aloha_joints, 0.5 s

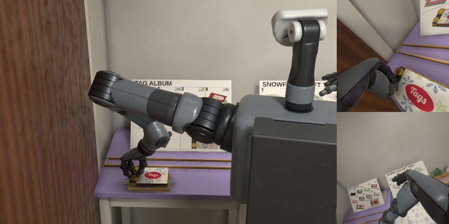R joints 17 45 8 127 -111 69 -113, 490 -93 1213, 12 86 -50, 99 -15 -1, 96, tips 17 -13 122, 29 106 123, 6 107 125, -18 107 121. L joints 38 101 -75 106 -131 60 -63, 394 531 851, 0 0 -100, -24 -97 0, 3, tips 21 -40 121, 24 -52 121, 6 -66 124, -14 -42 56. Torso joints 703. Base. Camera -1015 38 1787, 88 23 -42, 25 -97 -1
[0.670, 1.761, -1.315, 1.842, -2.284, 1.041, -1.107, 0.03, 0.021, -0.040, 0.121, 0.024, -0.052, 0.121, 0.006, -0.066, 0.124, -0.014, -0.042, 0.056, 0.299, 0.786, 0.131, 2.224, -1.932, 1.196, -1.967, 1.00, 0.017, -0.013, 0.122, 0.029, 0.106, 0.123, 0.006, 0.107, 0.125, -0.018, 0.107, 0.121, 0.703, 0.000, 0.000, 0.000]

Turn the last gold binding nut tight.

[0.643, 1.812, -1.327, 1.884, -2.354, 0.907, -1.198, 0.00, 0.020, -0.054, 0.115, 0.024, -0.049, 0.120, 0.006, -0.053, 0.119, -0.013, -0.042, 0.057, 0.300, 0.786, 0.131, 2.227, -1.934, 1.197, -1.964, 1.00, 0.017, -0.013, 0.122, 0.029, 0.106, 0.124, 0.006, 0.107, 0.125, -0.018, 0.107, 0.121, 0.703, 0.000, 0.000, 0.000]
